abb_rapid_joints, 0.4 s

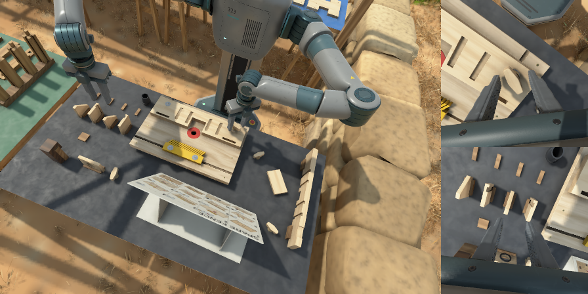R joints 120 50 -123 94 -72 81 26, 623 -379 1001, -1 0 -100, -18 98 0, 42. L joints 98 35 -101 129 -89 81 -42, 453 121 905, 0 0 -100, -69 72 0, 52. Torso joints 659. Base. Camera 1047 154 1748, -48 -6 -87, -34 93 13
T_ROB_R: MoveAbsJ [120.0,50.4,-122.5,94.0,-71.8,80.9,26.3], vmax, fine, tool0;
T_ROB_R: g_MoveTo 41.8;
T_ROB_L: MoveAbsJ [97.8,34.6,-101.0,129.1,-89.2,80.8,-42.4], vmax, fine, tool0;
T_ROB_L: g_MoveTo 52.0;
Set_torso [659.4];
Set_base [0.0,0.0,0.0];

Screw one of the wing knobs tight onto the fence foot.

T_ROB_L: MoveAbsJ [97.5,35.0,-100.9,122.9,-88.3,81.2,-45.4], vmax, fine, tool0;
